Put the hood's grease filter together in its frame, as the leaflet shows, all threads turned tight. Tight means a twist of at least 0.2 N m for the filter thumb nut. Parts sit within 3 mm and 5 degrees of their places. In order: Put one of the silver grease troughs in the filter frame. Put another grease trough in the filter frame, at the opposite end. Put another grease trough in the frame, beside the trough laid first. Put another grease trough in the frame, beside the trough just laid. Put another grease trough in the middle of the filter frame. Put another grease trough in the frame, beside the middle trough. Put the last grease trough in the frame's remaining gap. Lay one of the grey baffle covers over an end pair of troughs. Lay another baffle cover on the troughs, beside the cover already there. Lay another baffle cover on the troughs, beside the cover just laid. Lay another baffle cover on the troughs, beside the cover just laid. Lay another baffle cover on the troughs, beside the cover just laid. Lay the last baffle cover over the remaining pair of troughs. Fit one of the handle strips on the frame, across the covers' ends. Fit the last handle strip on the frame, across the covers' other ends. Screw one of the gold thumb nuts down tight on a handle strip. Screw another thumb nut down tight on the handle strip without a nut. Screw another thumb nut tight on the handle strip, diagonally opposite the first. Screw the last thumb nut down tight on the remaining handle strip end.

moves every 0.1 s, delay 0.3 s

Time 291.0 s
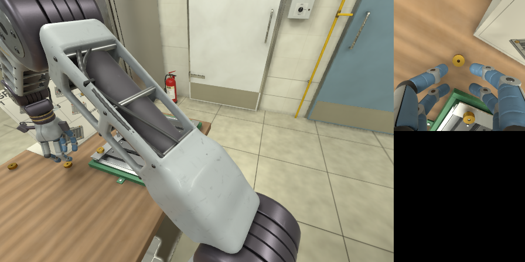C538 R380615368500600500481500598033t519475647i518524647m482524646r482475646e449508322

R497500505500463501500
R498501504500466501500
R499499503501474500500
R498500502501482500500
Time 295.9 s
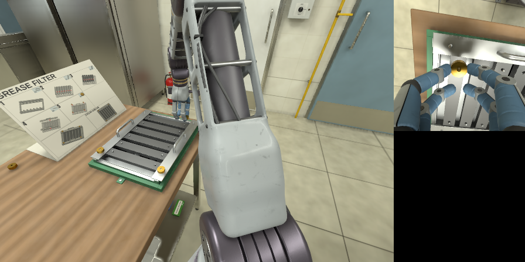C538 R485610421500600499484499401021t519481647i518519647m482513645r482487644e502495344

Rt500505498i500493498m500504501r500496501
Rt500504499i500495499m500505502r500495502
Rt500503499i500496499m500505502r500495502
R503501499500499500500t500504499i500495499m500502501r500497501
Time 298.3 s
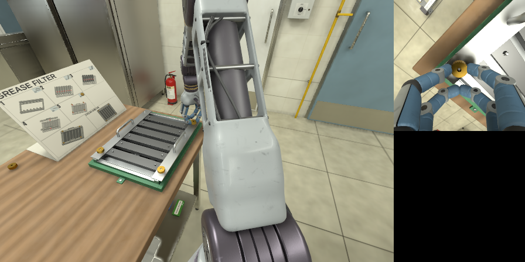C538 R495617426500600500407500464019t518483646i518518646m482506642r482494642e506500351

R509500496500563500500t500508497i500489496m500502501r500498501
R507500494500564500500
R506500492499564500500t500512496i500484494m500496499r500503499
R504499491499564500500t500513495i500482493m500494497r500506497
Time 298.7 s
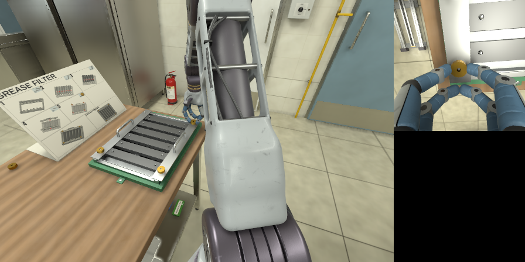C538 R498617426500600501413500550020t518482646i518518647m482507643r482493642e508499350

R502499491500564500500i500483493
R499499491500564500500t501511496i500484494m500498499r500503499
R497499491500564500500i499485495m500499500r500501500
R495500492500564500500i499486495
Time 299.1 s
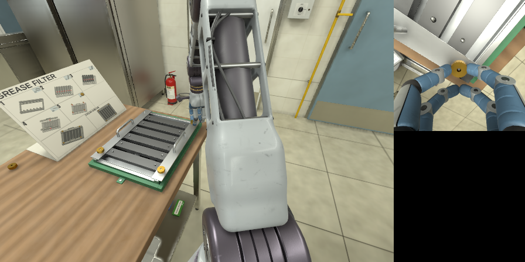C538 R501617423500600500484500599020t518482646i518518646m482506642r482493642e509498349

R494499493500564500500t500510496i499486495
R492499495500564500500t500510497m500500499r500501500
R491499496500564500500t500509497i499487496r500499500
R490500498500563500500i499488496m500501500
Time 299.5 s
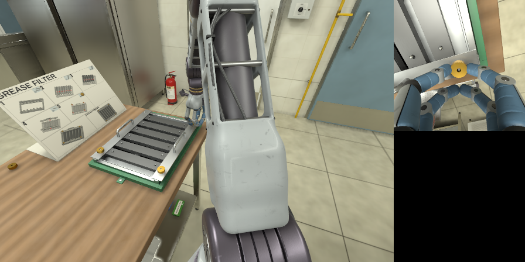C538 R499617419500600500567500574020t518482646i518518647m482507643r482493643e509496347

R490499501500563500500i499488496
R491500503499564500500i499488496
R491500505500564500500i499487495m500499500r500501500
R493500506500564500500
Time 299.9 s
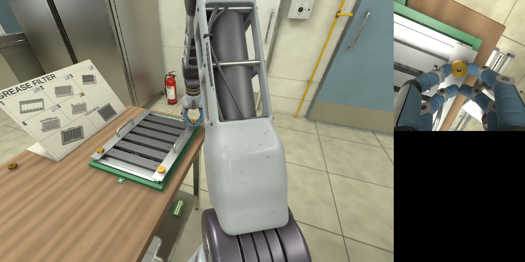C538 R496617418500600500600500495020t518482647i518518647m482507643r482492643e507495346

R494499507500560500500
R497500505500539500500
R499500502500516500500t500508497i499488496m500501500r500499500
Rt500507498i499489497m500502501
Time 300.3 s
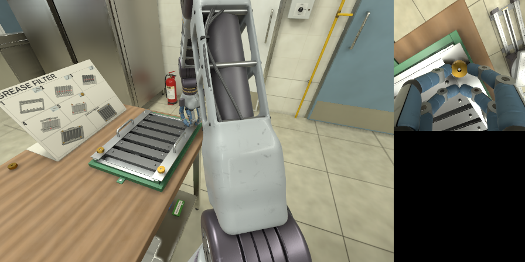C538 R493617420500600500559500419020t518482647i518518647m482507643r482492643e505496347

Ri499489497r500498501
Ri499489496
R501500498500487500500t500504499i499494498r500499500
R503500495500463500500t500500499i500500499m500499500r500501500
R506500494500444500500t500499500i500501500m500500499r500500499
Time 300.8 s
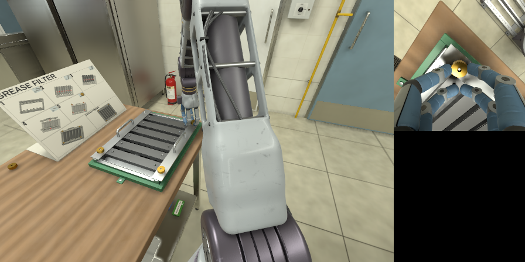C538 R492617421500600500538500407021t518482647i518519647m482508643r482491643e505497347

R507500494500437500500
R508500495500437500500t500499500i500501500m500502500r500499500
R509500497501437500500i500501500r500498500
R510500500500436501500t500496500i500504500m500505501r500495501
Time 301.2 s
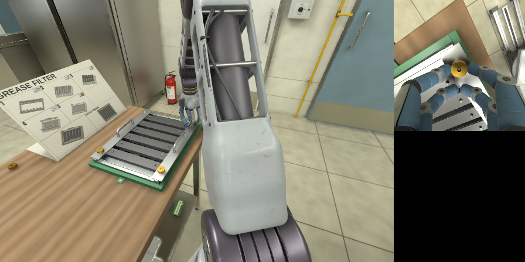C538 R493617419500600500573500432023t518481647i518520647m482508643r482491643e506496347

R509500502500436500500
R508500504500436500500i500502500m500507501r500494501
R507500505500436500500t500500499m500508502r500493502
R507500507500437501500m500508502r500493502
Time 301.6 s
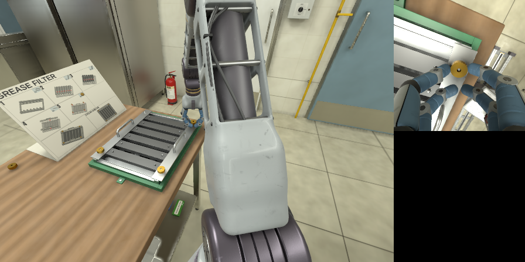C538 R497617418500600500599500514027t518479647i518522647m482510643r482489643e507495346

R505500509500437501500m500506502r500494502
R502500510500436500500
R500501510501436500500m500502501r500497501
R498501509501436500500t500500501
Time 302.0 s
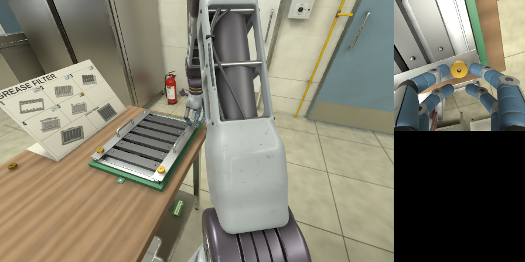C538 R500617420500600500552500586031t518477646i518524647m482519645r482482645e509496347

R496500509500437500500
R494500508500436500500
R493500506500436500500
R491500504500436500500
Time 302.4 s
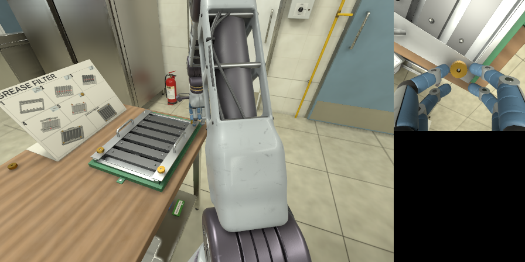C538 R500617424500600500466500594031t518477646i518524647m482522647r482478646e509498349

R490501502500437500500
R491500500500437501500
R491500498500436501500
R491500497500436500500t500505500i500495500m500496500r500503500
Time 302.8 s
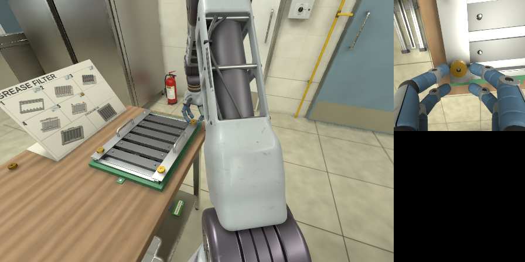C538 R497617426501600500405500532031t518477647i518524647m482522647r482477647e507500351

R492500495501436500500t500506500i500494500m500495500r500505500
R494500493501437500500i500494500m500495500
R495500491500437501500t500502499i500498499m500498500r500501500
R497500494500463500500t500511496i500485494m500487495r500513495
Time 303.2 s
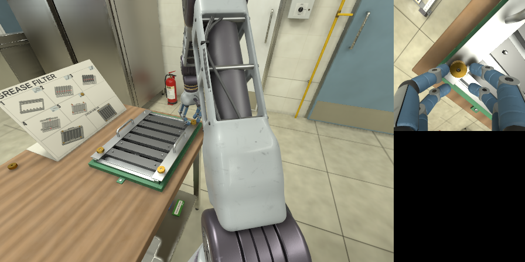C538 R494618426500600500416500446029t518478647i518523647m482522647r482477647e506500351

R501500501500510500500t500519491i500474488m500476489r500523489
R504500507500547500500t500521490i500472487m500475487r500525488
R506500508499562500500t500521491i500474488m500485492r500515493
R507499506499564500500t500518493i500476490m500490496r500510496
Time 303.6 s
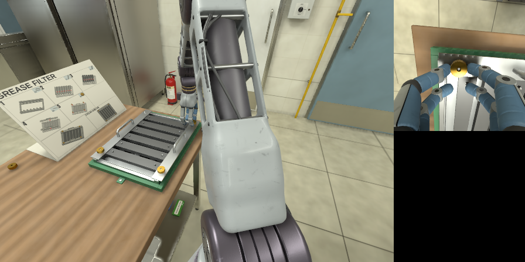C538 R491618423500600500477500403022t518481647i518519647m482516646r482483646e505498349

R508500505500564500500t500517494i500478491m500492497r500508497
R509499503500564499500t501516494i500480492m500494498r500506498
R509499501500564499500t501514495i500483494m500496498r500504499
R509500498500564500500t501512496i500486495m500499500r500501500
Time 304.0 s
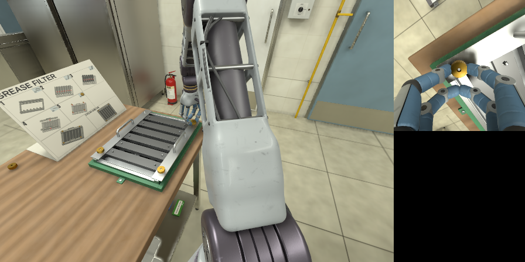C538 R494618426500600500417500444019t518482646i518518646m482505641r482494641e506500351

R509500496500564500500t500509497i500489497m500502501r500498501
R507500494500564500500t500508498i500492498m500504502r500496502
R506500493499564500500t500506498i500493498m500505502r500495502
R504500491500564500500t500506498i500495499m500506502r500494502
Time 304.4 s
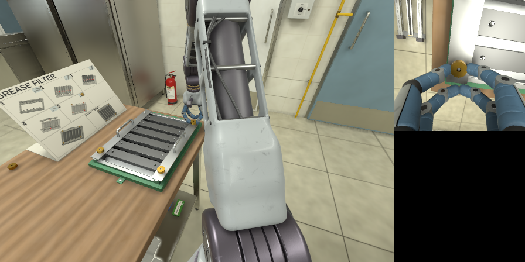C538 R497618426501600501405500530020t518482647i518518646m482506642r482493642e507500351

R502500491500564500500t500505498i500496498r500495501
R500500490500564500500i500497499m500504501r500496501
R499500491500564500500i500495498m500502500
R496500491500563500500t501508497i500490497m500496499r500504499
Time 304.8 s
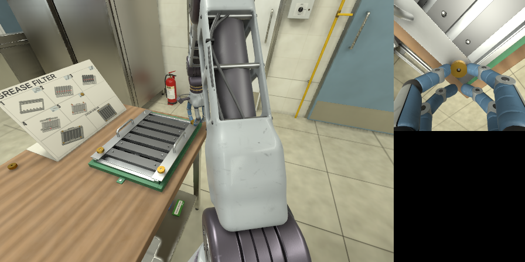C538 R500618424501600500463500593021t518481647i518518647m482511645r482488645e509498349

R494500492500563500500t501512496i500485495m500490497r500510497
R493500493500564500500t501515494i500480492m500486494r500514494
R492500495500564500500t500513495i500481493m500491496r500510496
R491500497500564500500t500510496i500485495m500499499r500501499
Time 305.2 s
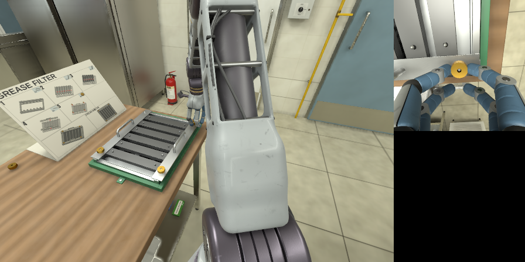C538 R500618420500600500549500587021t518482647i518519647m482513645r482485645e509496347

R491500499499564500500t500507497i500489496m500503501r500497501
R491500501499564500500t500506498i500491498m500505502r500495502
R491500503500564500500t500505498i500493498m500505502r500495502
R492500505500564500500t500503499i500497499m500501500r500499500
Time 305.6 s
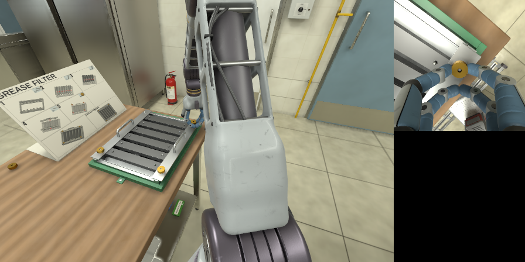C538 R497618418500600500599500516020t518483647i518519647m482506642r482493642e507495346

R493500507500563500500t500501500i500499500m500497499r500503499
R495500506500550500500t500500499i500501500m500497499r500503499
R497500503500527500500t500499500m500499499r500501499
hold
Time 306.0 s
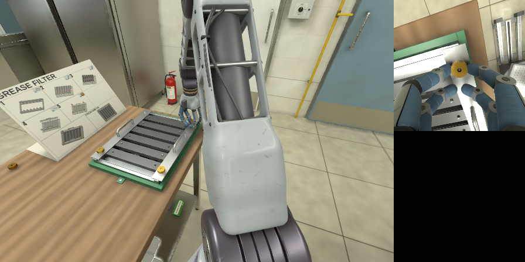C538 R493618419500600500575500433021t518482647i518519647m482510644r482488644e505496347

Rt500499500i500501500m500502500r500498500
Rt500496500i500505500m500506501r500494501
Rt500495499i500504499m500511502r500491502
Rt500497500m500511503r500490503
